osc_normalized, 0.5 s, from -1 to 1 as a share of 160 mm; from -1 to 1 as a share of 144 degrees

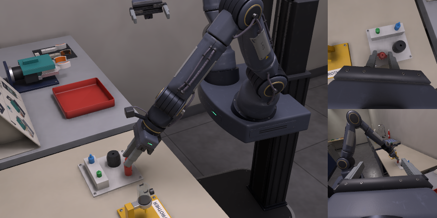R 365 -115 346, 11 98 -14, 99 -12 -6, 110. L 568 303 69, 59 -8 -81, -13 -99 0, 32. Camera 710 1176 791, -24 -81 -53, -95 30 -2

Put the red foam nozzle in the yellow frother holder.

[0.000, 0.000, 0.000, 0.000, 0.000, 0.000, -1.00, -0.004, 0.000, 0.001, 0.000, 0.000, 0.000, 0.99]
